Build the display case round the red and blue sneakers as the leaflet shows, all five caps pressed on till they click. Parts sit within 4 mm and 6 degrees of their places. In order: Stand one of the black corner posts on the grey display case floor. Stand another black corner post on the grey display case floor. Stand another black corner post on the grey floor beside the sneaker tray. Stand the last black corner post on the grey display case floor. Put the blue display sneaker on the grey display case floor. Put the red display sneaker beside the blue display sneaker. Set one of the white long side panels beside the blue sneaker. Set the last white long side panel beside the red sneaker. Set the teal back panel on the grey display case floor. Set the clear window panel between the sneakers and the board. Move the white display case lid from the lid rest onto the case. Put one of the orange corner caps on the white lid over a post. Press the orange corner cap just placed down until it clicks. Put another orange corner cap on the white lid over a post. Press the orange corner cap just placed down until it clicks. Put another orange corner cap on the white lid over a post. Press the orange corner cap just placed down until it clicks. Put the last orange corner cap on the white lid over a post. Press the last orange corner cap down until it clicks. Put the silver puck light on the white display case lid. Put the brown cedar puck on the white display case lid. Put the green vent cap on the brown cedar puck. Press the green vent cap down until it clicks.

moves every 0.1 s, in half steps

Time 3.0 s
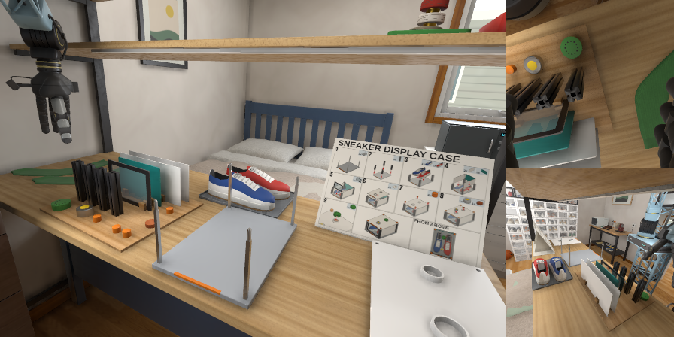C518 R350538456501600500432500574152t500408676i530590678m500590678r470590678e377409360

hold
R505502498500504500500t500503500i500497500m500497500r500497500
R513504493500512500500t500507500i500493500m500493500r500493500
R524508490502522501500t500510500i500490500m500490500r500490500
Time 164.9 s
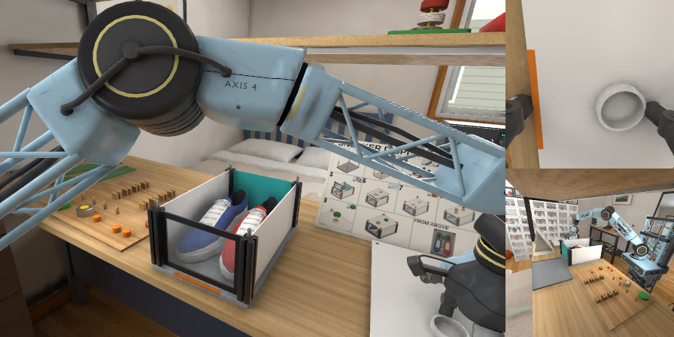C518 R587590325505599510542489590120t500427676i530625657m500571678r470625657e471494328

Rt500513503i500495504m500470501r500495504
Rt500528502i500493506m500452496r500493506
Rt500532501i500493506m500449494r500493506
R498490499t500535499i500492506m500447492r500492506
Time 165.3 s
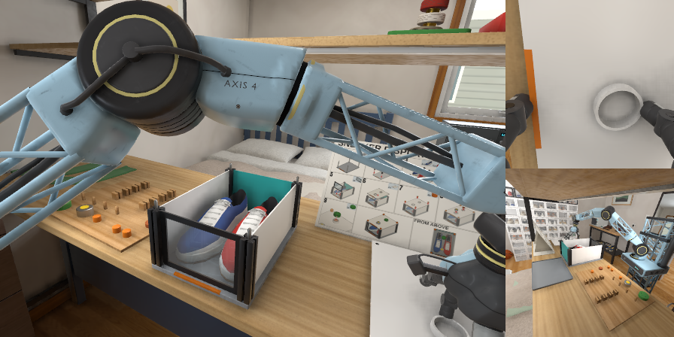C518 R587589326505599510543489590116t500427677i530618663m500566679r470618663e471494328

R498468499i500492506m500449493r500492506
R484446501t500532500i500492506m500452494r500492506
R458434500501502496500t500529500i500492505m500456495r500492505
R429430504502504494500t500526501i500492505m500459496r500492505
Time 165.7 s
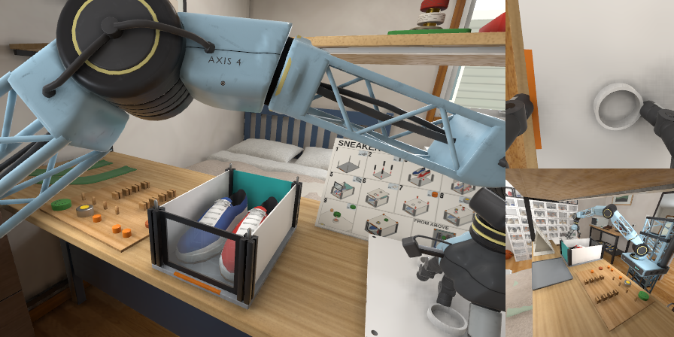C518 R583582325505600508543491590116t500427676i530610669m500566679r470610669e466489329

R413428512502504494500t500524501i500493504m500463497e404414511
R410428524503502495500t500522501i500493504m500466498r500494503
R413426534503502495500t500521501i500494503m500468498r500495503
R418420537503504495500t500520501i500495503m500469498r500495502
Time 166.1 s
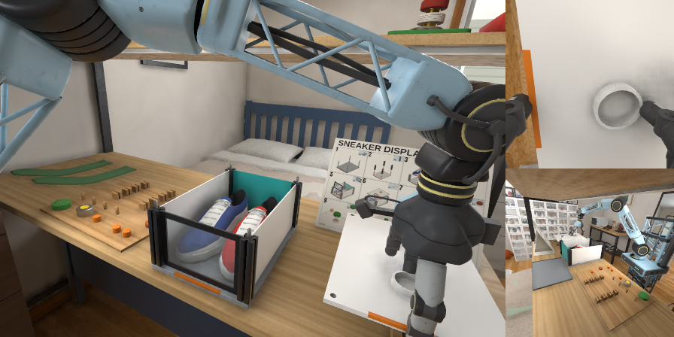C518 R564566331510599507545489589116t500426676i530600674m500566679r470601674e447473331

R420418544i500496502m500471499r500496502
R422420548504502498500i500497501
R422422548504502498500t500528501i500499500m500460496r500496501
R420426551504502498500t500535501i500498500m500450493r500497501
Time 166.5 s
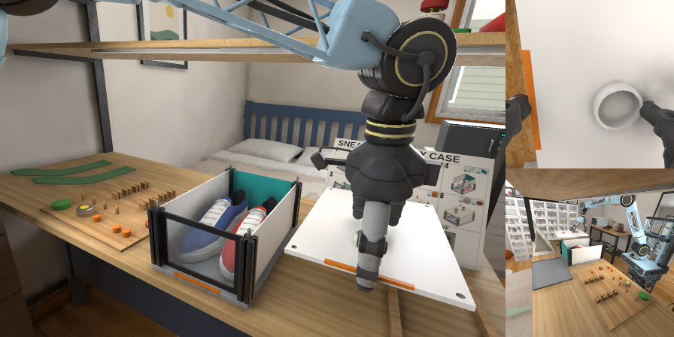C518 R548551340511599507547488588116t500426675i530597675m500566679r470596676e429462330

R416432553t500536501i500498501m500448492
R412440553
R407448552506500499500t500536500m500448492r500499500e417466471
R403458554e419468465
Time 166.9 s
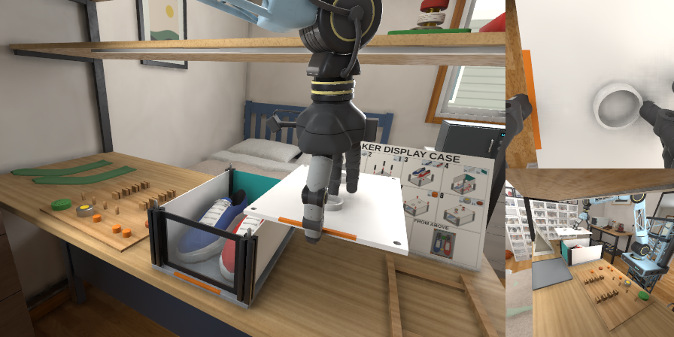C518 R530540351512599508547488587115t500426676i530595676m500565679r470595676e412455325

R400468555504498501500
R397478550506498502500
R395488548506498502500
R393494547506496502500
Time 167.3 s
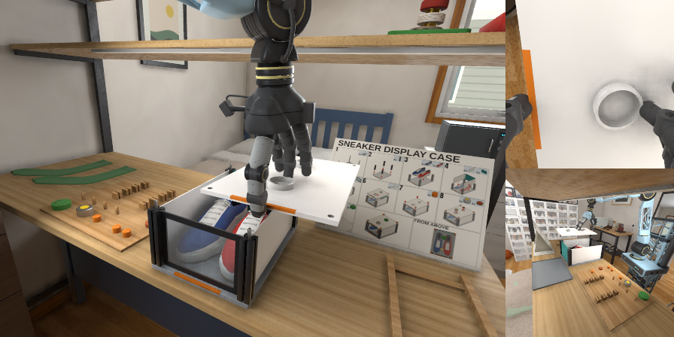C518 R509537362511599509546487588115t500427676i530595676m500565679r470594676e397449316

R393502547505496503500
R396508544505496503500
R397516542505496503500
R410522537506496502500
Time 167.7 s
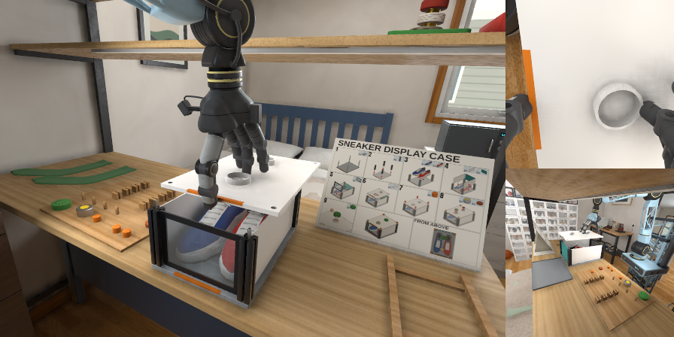C518 R488540371508599510544488589115t500427676i530595676m500565679r470594676e388447306

R433530526506496502500
R460530516
R483528507
R494518501
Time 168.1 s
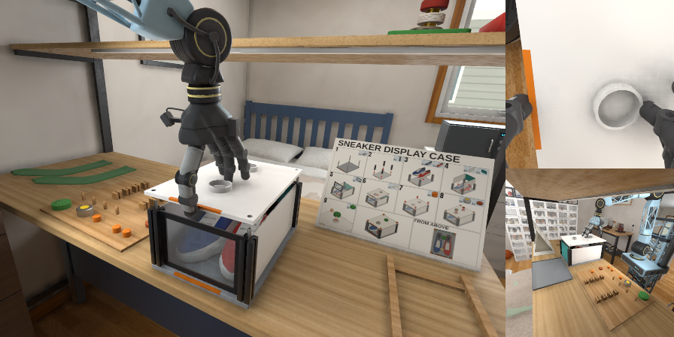C518 R481547375507599510543488590115t500427676i530595676m500565679r470594676e385447303

hold
hold
hold
R500496500506500499500
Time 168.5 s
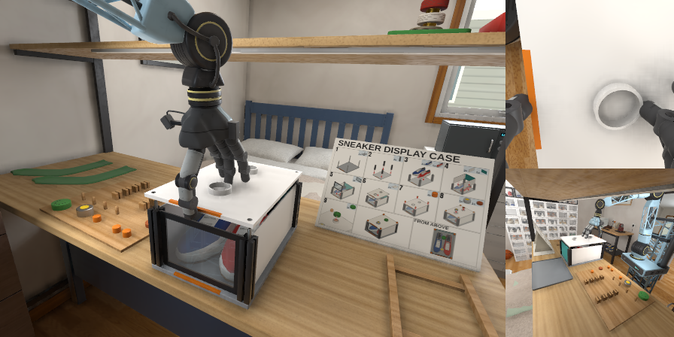C518 R481548375507599511543488589115t500427676i530595676m500565679r470594676e385447303

R500496500
R500496500507500497500
hold
hold
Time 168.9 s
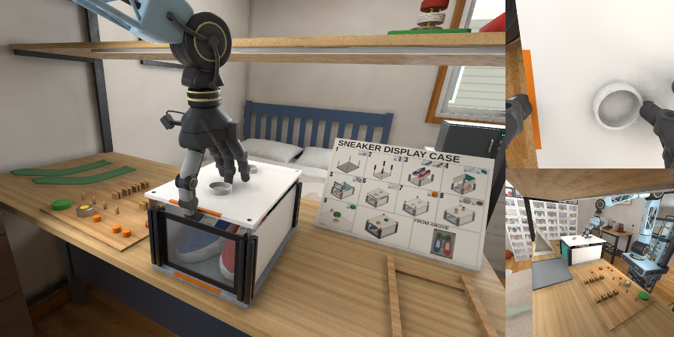C518 R481547375507599512543486589115t500427676i530595676m500565679r470594676e385447303

R502502501505502496500
R502510501
R502512501505502496500
R502510501
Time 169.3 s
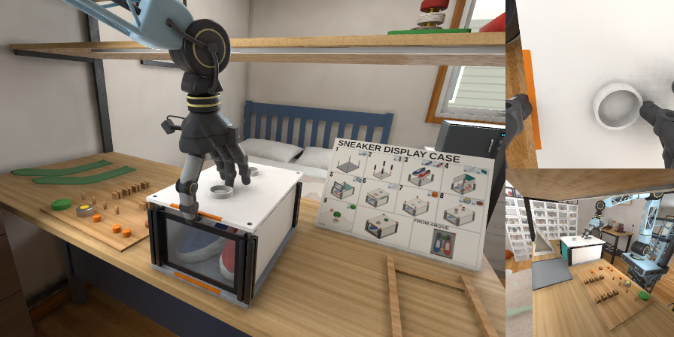C518 R482550375508599512544485589115t500427676i530595676m500565679r470594676e385447303

R500508500
R498508499
R498506499
hold
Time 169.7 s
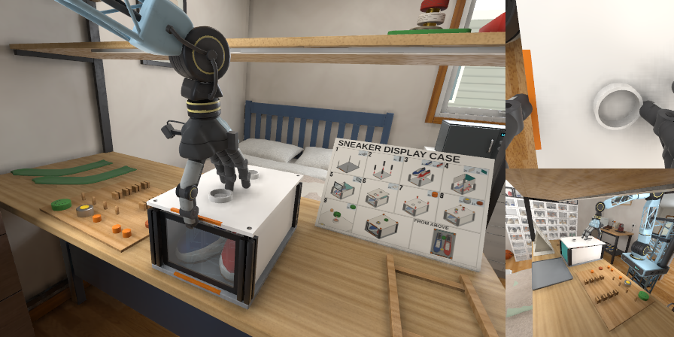C518 R481552375508599512544485589115t500427676i530595676m500565679r470594676e386447304

hold
hold
hold
R501502498
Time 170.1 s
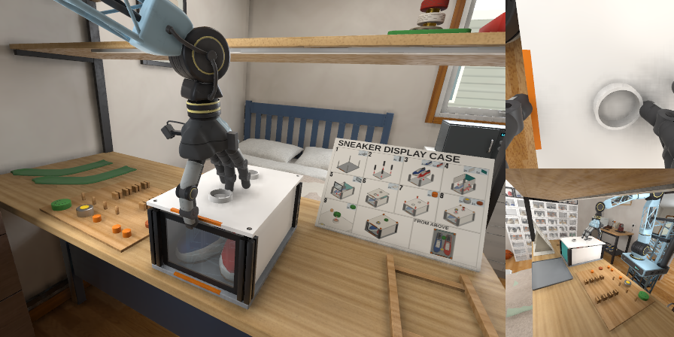C518 R481552375508599512544485589115t500427676i530595676m500565679r470594676e386447304

R501508498
R500512500
R500510500503500500500
hold
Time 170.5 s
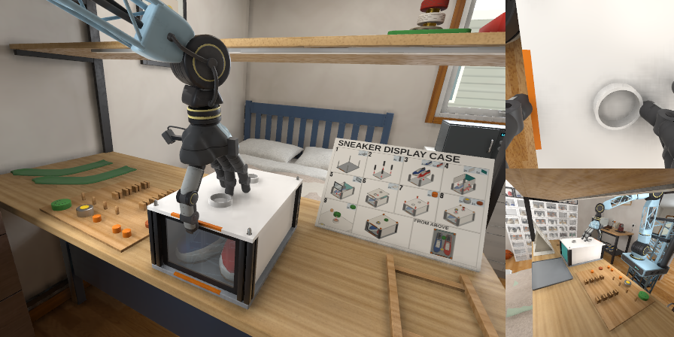C518 R482555375508599512544486589115t500427676i530595676m500565679r470594676e386447305

hold
hold
R500502500500500500500t500528501m500460496
Rt500509501m500486500
Rt500499500m500500501
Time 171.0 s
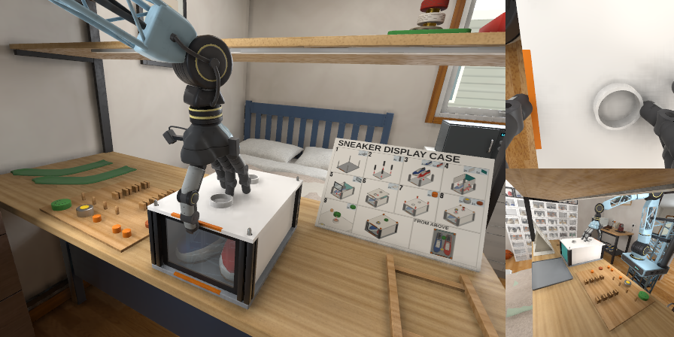C518 R482555375507599511544487589116t500426676i530595676m500566678r470594676e387447306

R498500499m500501500
Rt500499500
Rt500499500m500499500
Rt500497501i500502499m500502501r500502499
Rt500494500i500511494m500507500r500511495
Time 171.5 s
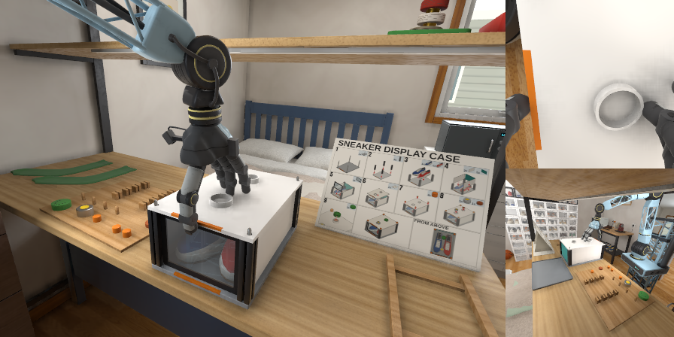C518 R482555375507599512544486589122t500423676i530595676m500569679r470595676e387447306

Rt500494501i500517491m500510500r500520489
Rt500496500i500517490m500507499r500517490
R500498500t500499500i500516489m500503499r500516490
R500482500t500502500i500512490r500511492
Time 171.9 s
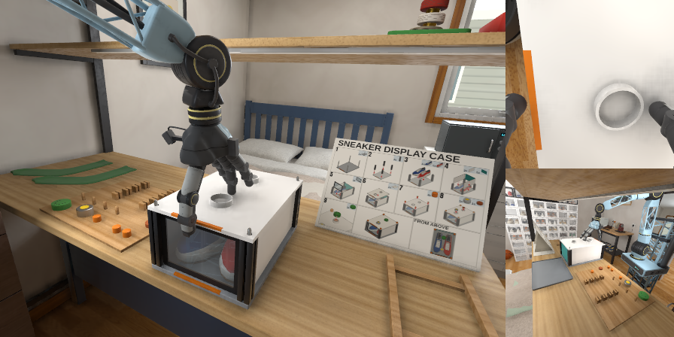C518 R482555375507599512544486589136t500418676i530614666m500578678r470614665e387447305

R500466500i500510492r500510493
R500460500i500507495
R500468500i500504497r500505496
R502482501
